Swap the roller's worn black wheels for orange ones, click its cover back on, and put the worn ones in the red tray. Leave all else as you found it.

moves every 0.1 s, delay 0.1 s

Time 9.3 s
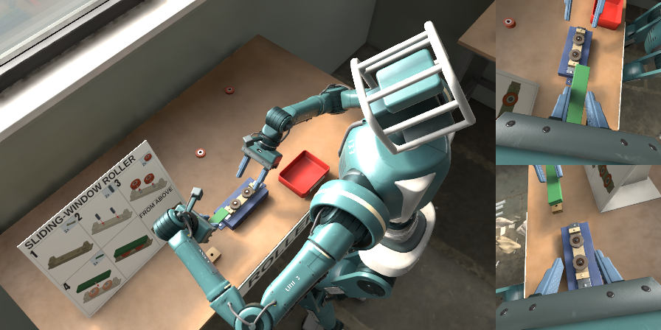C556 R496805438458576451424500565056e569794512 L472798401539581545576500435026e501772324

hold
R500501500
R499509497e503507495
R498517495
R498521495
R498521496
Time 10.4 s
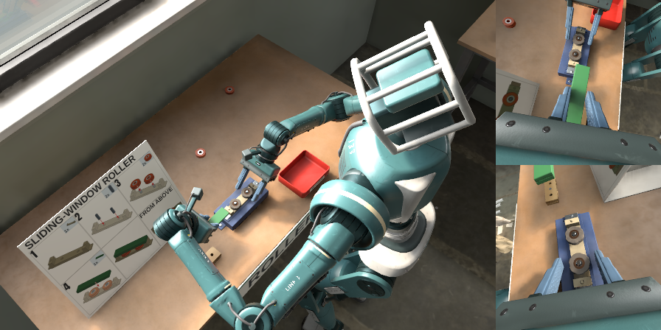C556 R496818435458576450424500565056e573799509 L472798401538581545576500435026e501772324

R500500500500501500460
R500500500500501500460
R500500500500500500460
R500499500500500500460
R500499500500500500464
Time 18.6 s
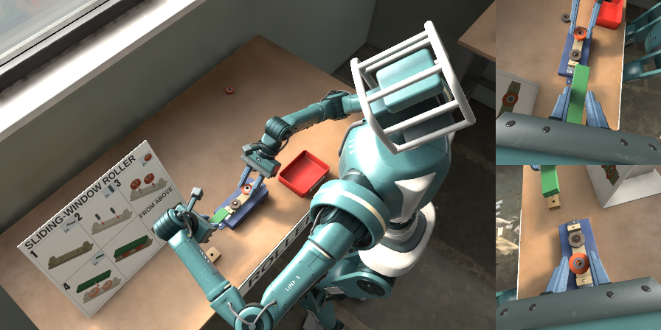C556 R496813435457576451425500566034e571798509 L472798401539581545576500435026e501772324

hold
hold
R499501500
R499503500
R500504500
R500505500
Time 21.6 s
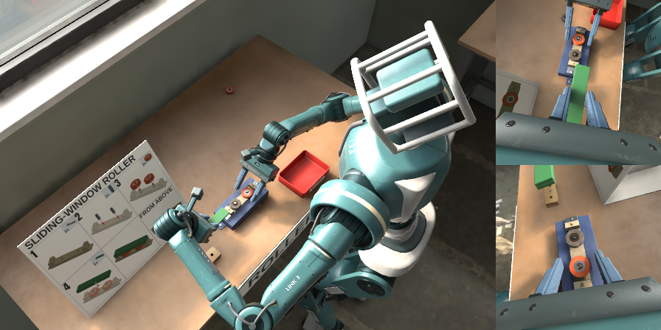C556 R494817434457576451424500565056e571799508 L472798402538581545576500435026e501772324

R485500481
R487504484
R490506488
R494504494
hold
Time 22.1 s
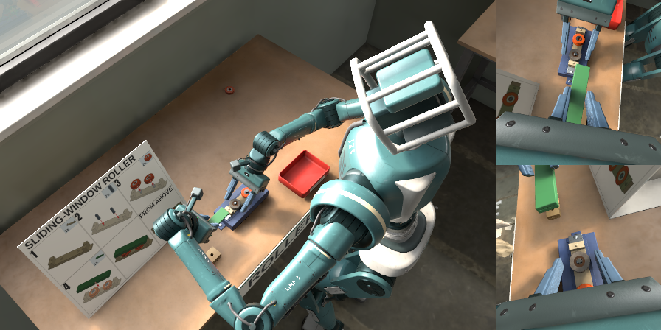C556 R487818425458576451424500565056e564797500 L472798401538581545576500435026e501772324

hold
R501500500500500500460
R501500500500500500460
R500500500500500500460
R500500500500500500460
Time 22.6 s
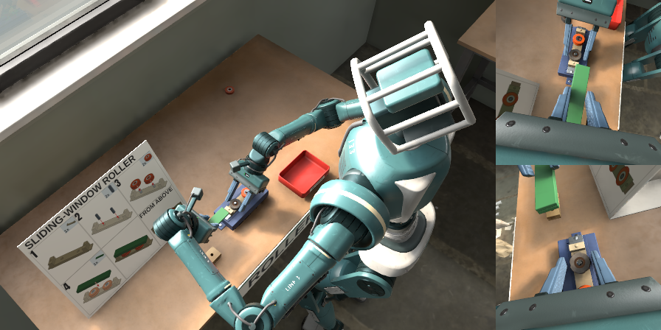C556 R487818425457576451424500565040e564797500 L472798401538581545576500435026e501772324

R500500500500500500464
hold
hold
hold
R500496500
R500492500
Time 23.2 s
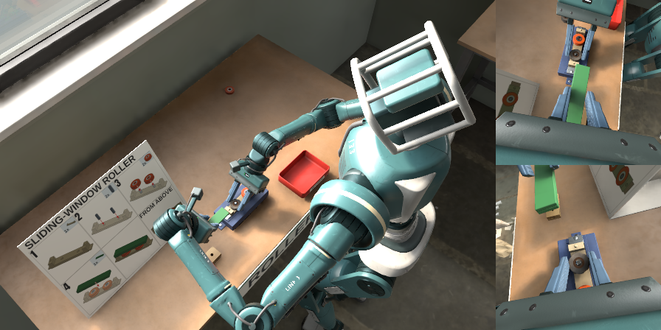C556 R487818425458576451424500565035e564797500 L472798401539581545576500435026e501772324

R500488500
R500485501
R502478505500503500500
R506475511499505500500
R514484525500507500500
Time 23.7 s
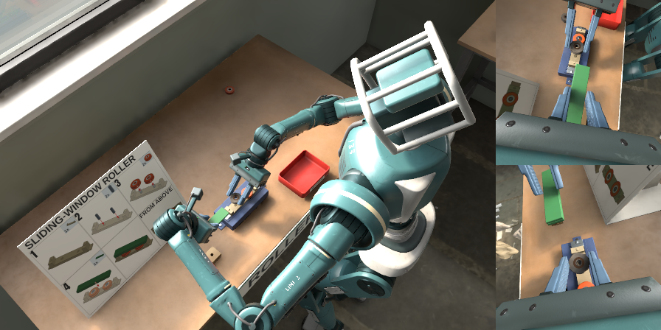C556 R488809427456576452426500568035e562795501 L472798401539581545576500435026e501772324

R521495538500508500500
R524503543500507500500e533510528
R525505543500507500500
R525507543500507499500
R525507543500507499500
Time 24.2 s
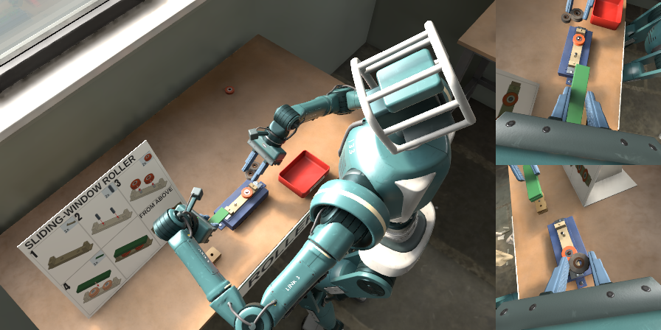C556 R499807448449576459437500577035e575797514 L472798401539581545576500435026e501772324

R525506544500507500500
R524507543500507500500
R524510542500508500500
R523514540500508500500
R518524533500508500500
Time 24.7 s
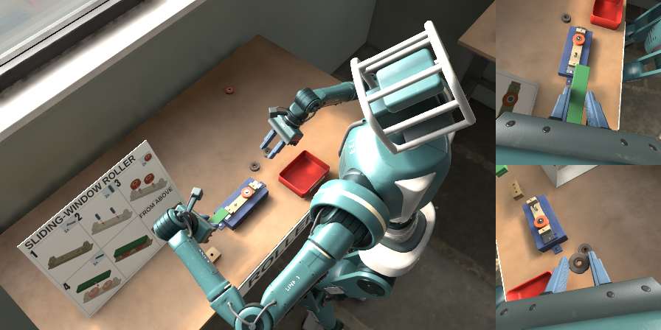C556 R513812471444576466449500586035e599797528 L472798401539581545576500435026e501772324

R513533525501508500500
R507533514501507500500
R503525505500505500500
R501516501
R500509500
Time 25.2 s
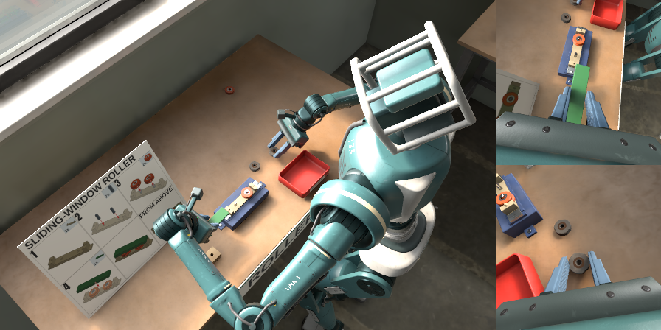C556 R518826480440576473459500591035e616798529 L472798401539581545576500435026e501772324

R500504500
R500502500500500499521
hold
hold
hold
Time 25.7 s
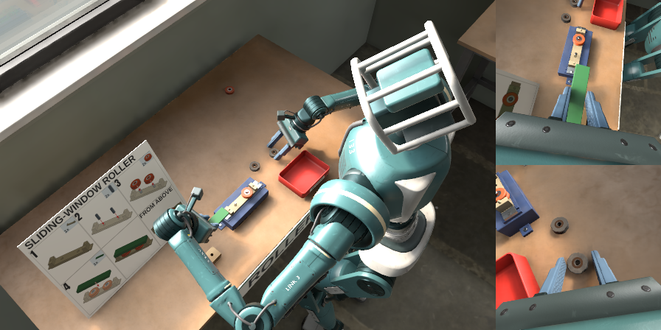C556 R518827481441576474459500591051e616799529 L472798402538581545576500435026e501772324

hold
hold
hold
hold
R499491500500502500500
R497481505500504500500
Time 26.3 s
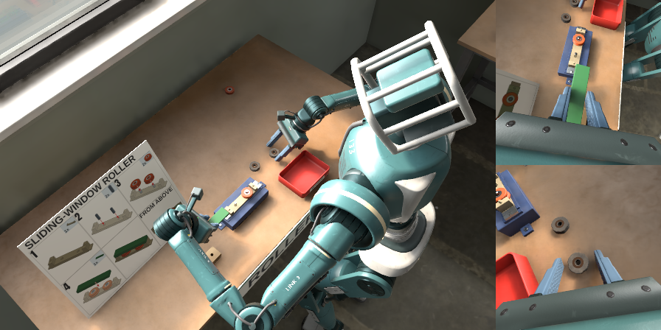C556 R518827481441576474460500591056e616799529 L472798401538581545576500435026e501772324

R489478519500506500500
R483483532500507500504
R479491541500507500500
R477497544500507500500
R477499545500507500500
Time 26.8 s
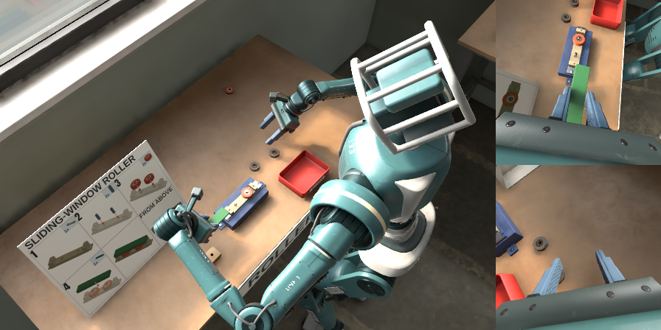C556 R510819496438576481471500596060e612795532 L472798401538581545576500435026e501772324

R477500545500507501500
R477500545500507501500
R477500544500507500500
R478500544500507500500
R478500545501508500500
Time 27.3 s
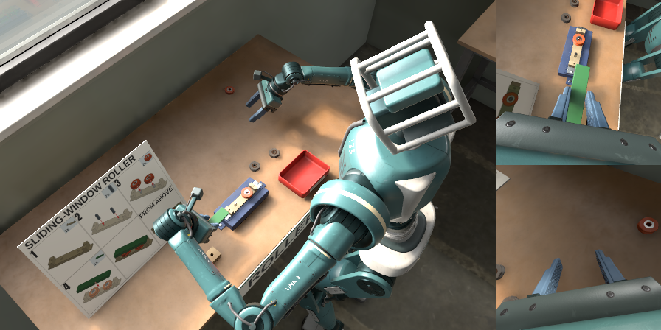C556 R496819520436576489483501599060e606792534 L472798401538581545576500435026e501772324

R478500544501507500500
R477500544500507500500
R478500542500507501500
R481500538501506501500
R485500530501505500500
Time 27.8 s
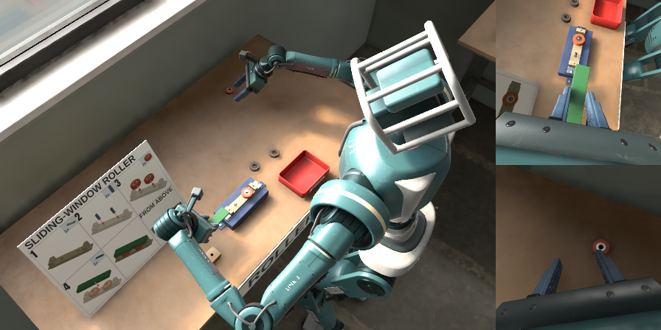C556 R484819545435576497497500600060e594788534 L472798401538581545576500435026e501772324

R489500520500504500500
R495500510
hold
hold
hold
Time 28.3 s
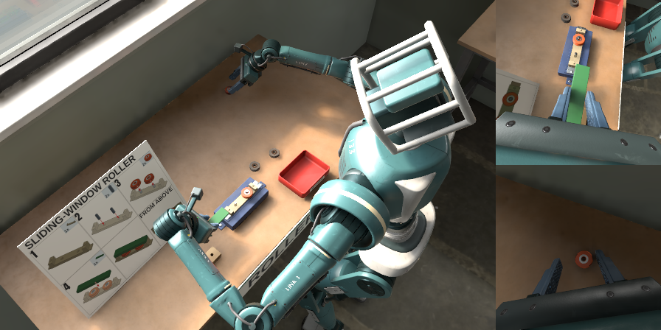C556 R480819552435576500501500600060e588785533 L472798401538581545576500435026e501772324

R495509503501500500496
R491518505
R492520504500500500500
R497517502
R500510500
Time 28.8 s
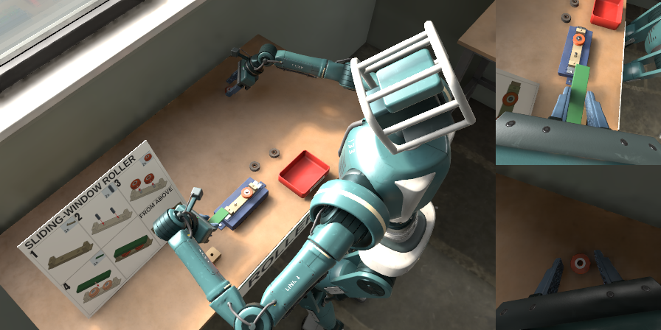C556 R477826554435576501501500600056e585786531 L472798401539581545576500435026e501772324

R500503500
hold
R500501500500500500460
R500501500500500500460
R500501500500500500460
R500501501500500499460
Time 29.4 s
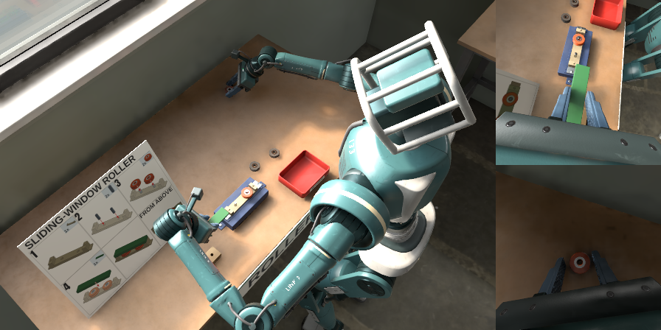C556 R477828554435576501501500600043e585787530 L472798401538581545576500435026e501772324

R500501500500500499465
hold
hold
hold
R500489499500498500500
R500475495500495500500
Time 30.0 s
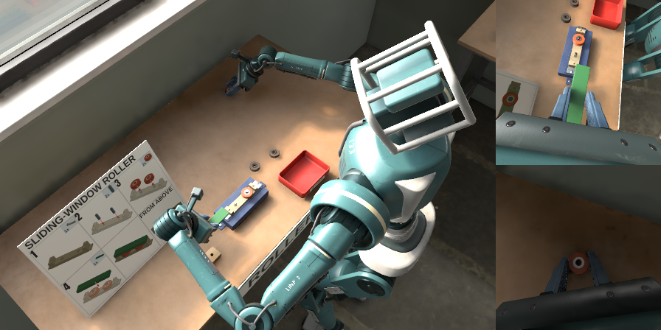C556 R477828554435576501501500600035e584787530 L472798401538581545576500435026e501772324

R500464484500492500500
R501464471500490500500
R502473459500489500500
R503486449499489500500
R503495445499490500500e502510495
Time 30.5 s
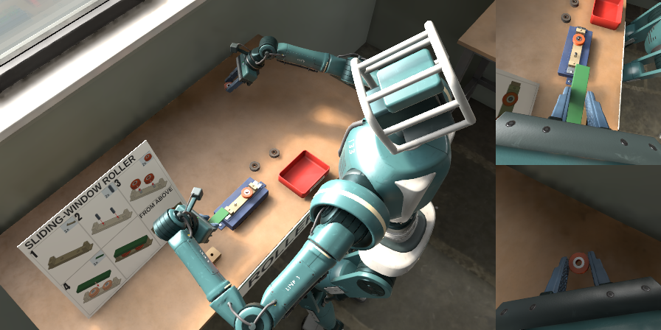C556 R478812542436576491486499599035e586783533 L472798401539581545576500435026e501772324

R502497445500491500500e499511493
R502497445500491500500
R503497445500490500500
R503498445500491500500
R503498445499491500500
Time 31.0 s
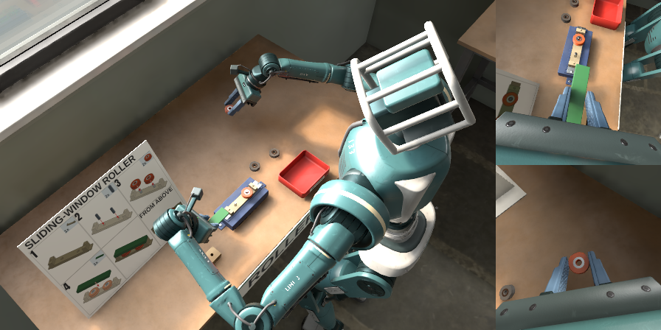C556 R480810511438576480468499595035e586788530 L472798401539581545576500435026e501772324

R504498446499491500500
R504498446500491500500
R503498445500491500500
R503497445500490500500
R503497446500491500500
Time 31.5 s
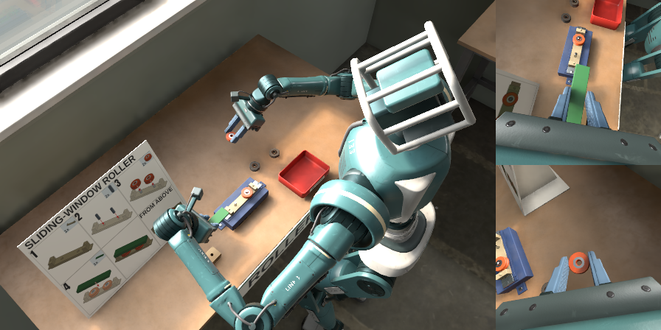C556 R482809481443576469452500588035e579791524 L472798401538581545576500435026e501772324

R504497446500491500500
R504498445500491500500e481505477
R504498445500491500500
R504498445500491500500
R504498446500491500500
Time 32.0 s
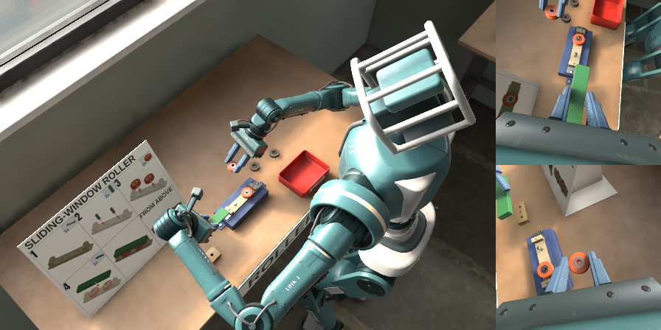C556 R485807450449576460438500578035e569793513 L472798401538581545576500435026e501772324

R504502449500490500500
R503507455499491500500
R502513471499493500500
R502517489500495500500
R501512498
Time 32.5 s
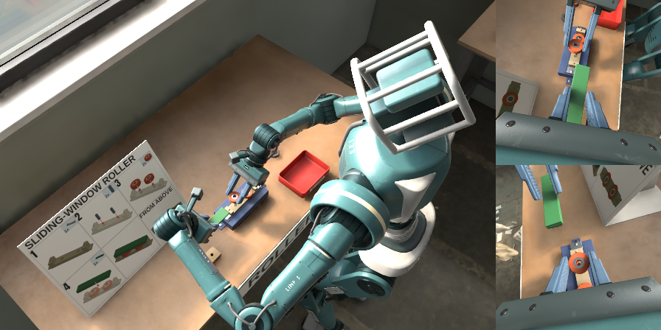C556 R486810425456576452426500567035e561794501 L472798401539581545576500435026e501772324

hold
R500500500
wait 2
R500501501
R500503501
R500505501
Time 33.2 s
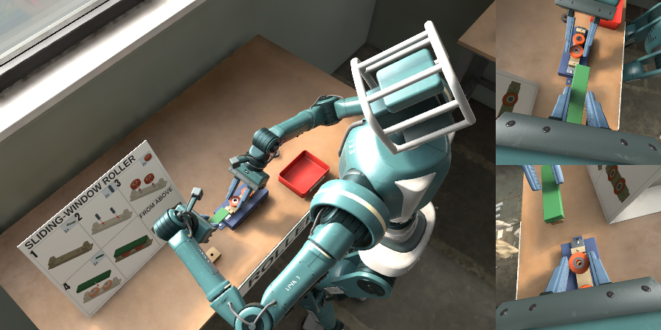C556 R487813425457576451424500565035e562795501 L472798401539581545576500435026e501772324

R500505501
R500506500
R500506500
R500506500
R500505500
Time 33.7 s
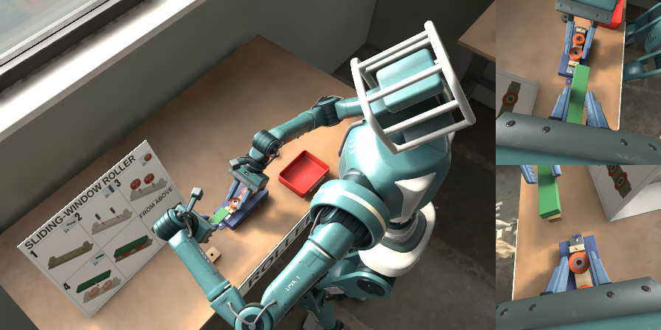C556 R487816425457576451424500565035e563796501 L472798401539581545576500435026e501772324

R500505500
R500505500
R500506500
R500500500
hold
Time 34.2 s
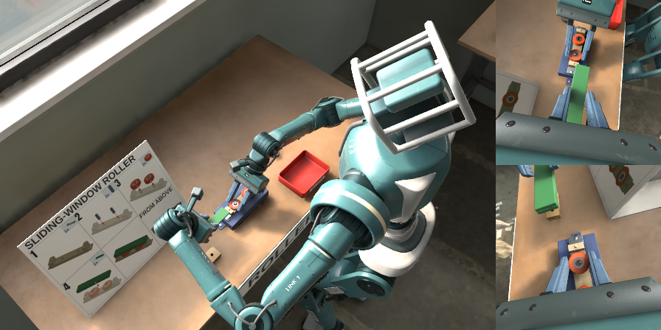C556 R487818425457576451424500565035e564797501 L472798401538581545576500435026e501772324

hold
hold
hold
hold
R500500500500500500522
hold
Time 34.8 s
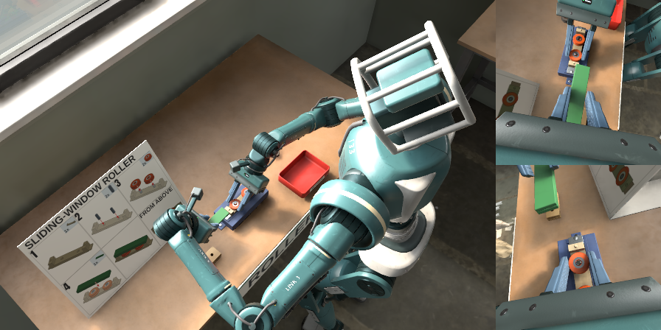C556 R487818425457576451424500565034e564796501 L472798401539581545576500435026e501772324

hold
hold
hold
hold
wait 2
R501489503500502500500
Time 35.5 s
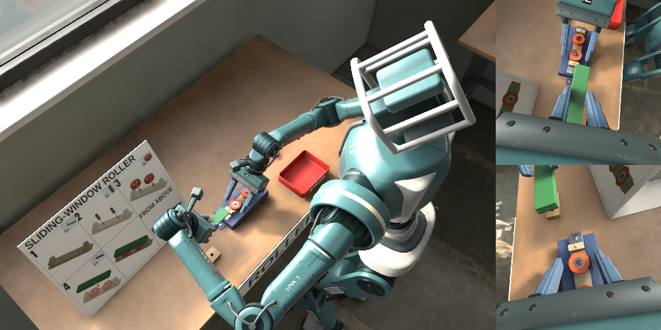C556 R487818425457576451424500565056e564796501 L472798401538581545576500435026e501772324

R503479507500506499500
R510479519501509499500
R519485532501511499500
R523493540501512499500
R526500542500511498500 L501500502
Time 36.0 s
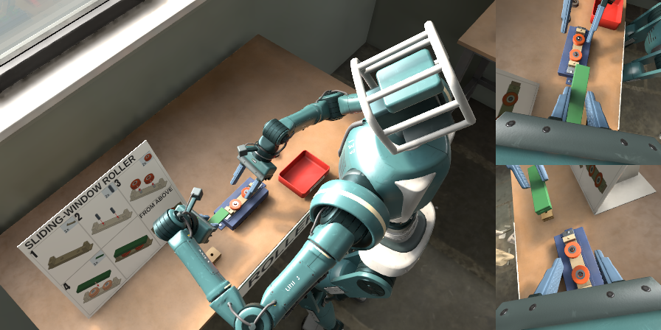C556 R493809436451577459435500576056e566795507 L472798401539581545576500435026e501772324

R526502544500511498500 L506501510
R526503544501511499500 L513502520499500499500
R527502544501511499500 L520503531498500498500
R527502544501511498500 L525504538498500498500
R527503545501511498500 L527505542499500498500
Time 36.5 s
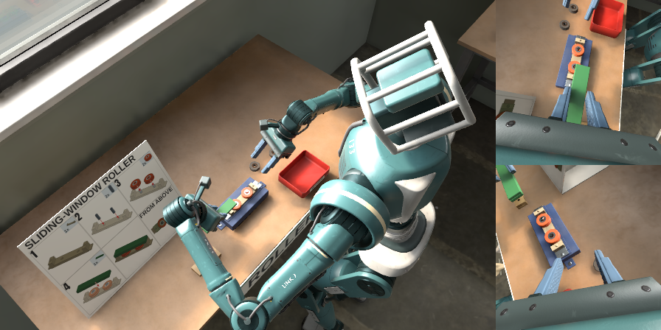C556 R507810460445578470453500588056e585797522 L479800412540581543576497435026e499776329

R526504543501511499500 L528506542499500498500
R524509539501511499500 L526511539498500498500
R520515533501511498500 L521516533498500498500
R512519521500509499500 L513519520
R504518508500506500500 L505518507500500499500
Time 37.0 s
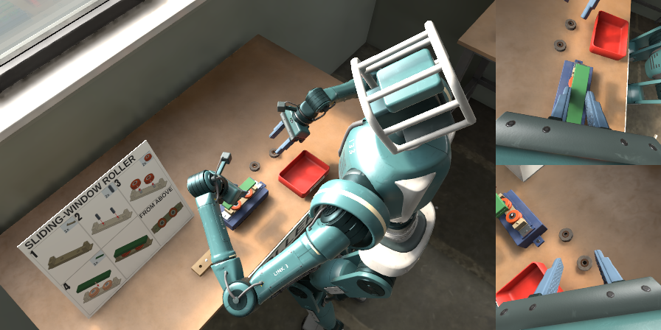C556 R520815481443580483472500596056e607794532 L492806433544581540575492435026e494785344

R501511501 L501511500
R500504500
L499500500
hold
hold
hold
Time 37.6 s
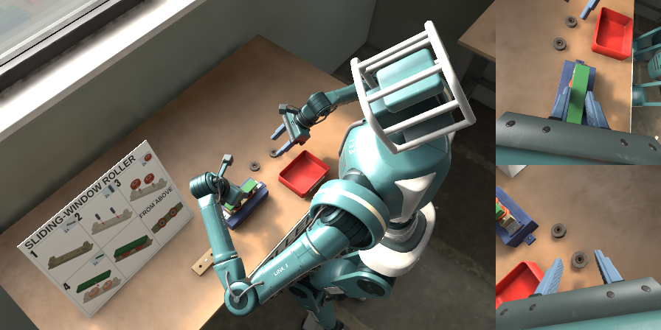C556 R520819482442580485476500597056e611796531 L492810433544580540575492435026e495788345

L500500500
L500501500
L500503500
L500505500
L500506500
L500506500
L500505500
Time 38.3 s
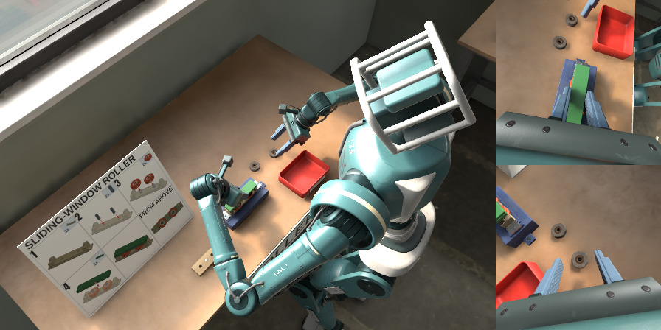C556 R520819482442580485475500597056e611796531 L492812433544580540575492435026e496788345

L500506500
L500507500
L500509500499500500500
L500511500
L500513500
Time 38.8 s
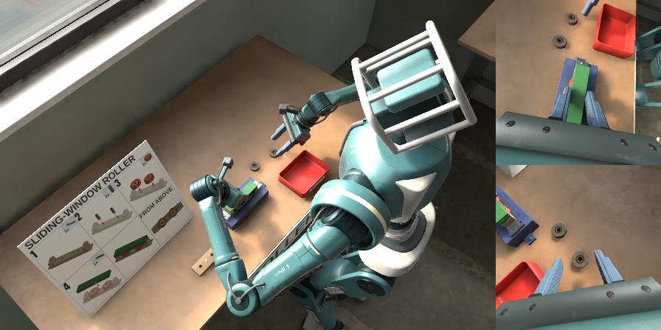C556 R520819482442580485475500597056e611796531 L492813433544580541575492435026e496788344

L500516500
R499500500500500499500 L500517500
R499501501500500500500 L499501500500500500500
R498501501 L499501500498500500500
hold
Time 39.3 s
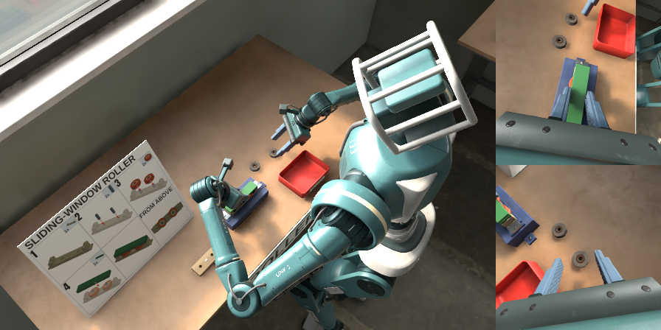C556 R520819482442580485475500597056e611796531 L492813433544579542575492434027e497789344

hold
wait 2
L500500500
L500499500
hold
L500498500
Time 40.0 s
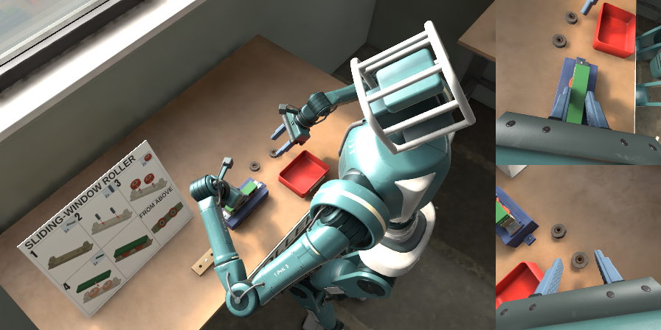C556 R520819482442580485475500597056e611796531 L492813433544580540575491435027e496788344

hold
hold
L500500500
L500501500500500500527
hold
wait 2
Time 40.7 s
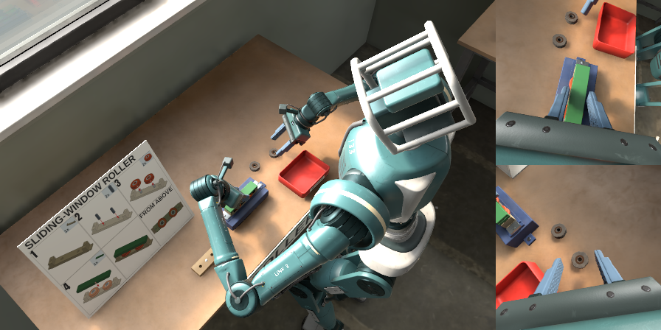C556 R520819482442580485475500597056e611796531 L492813433544580540575492435037e496788344

hold
hold
hold
hold
R496509498 L499489499
R492518497 L497478496
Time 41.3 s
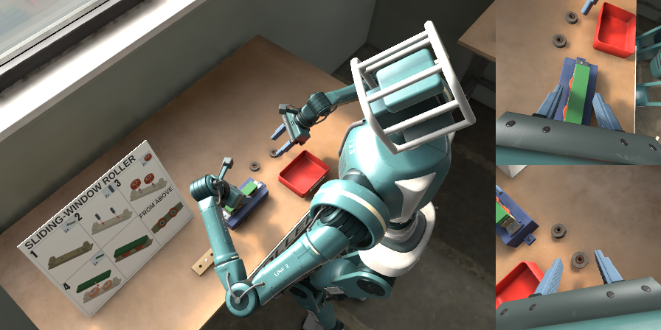C556 R520819482442580485475500597056e611796531 L492813433544580540575491435054e496788344

R494520498 L491473486
R498517499500500500460 L485472475499500500536
R500510499500500500460 L482479467
R500503500500500500460 L480487466
R500500500500500500460 L483492472
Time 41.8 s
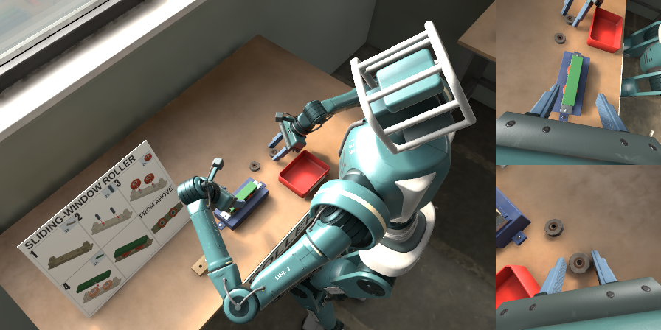C556 R518827481442580485475500597041e611799528 L485799421544581540575491435070e495781338

R500500501500500500463 L489495481
L495498491500500500500
R500500500 L498500497
hold
hold
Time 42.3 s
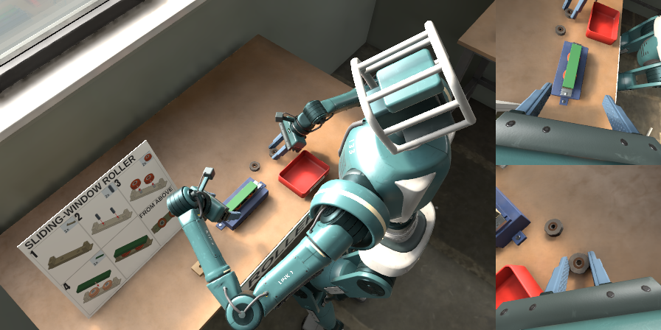C556 R518827481442580485475500597034e612799528 L481798414544580540575491435090e496776333

R500488499500497500500
R500475496500493500500
R499468485500488500500
R498467472500485500500
R500478459500484500500
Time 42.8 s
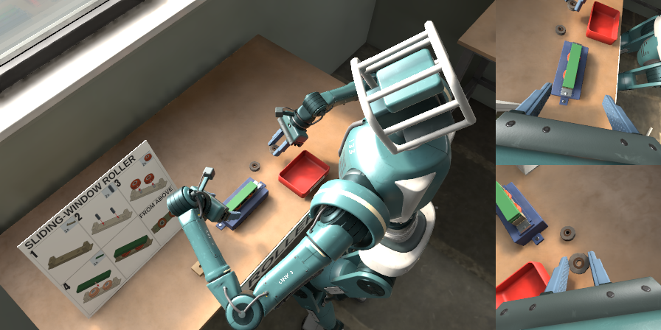C556 R518817476444580478463500593034e607796531 L481798414544581540575491435090e496776333

R506491452500483499500
R521497455500484500500
R535501464500484500500
R538514474500484500500
R532525483500484500500
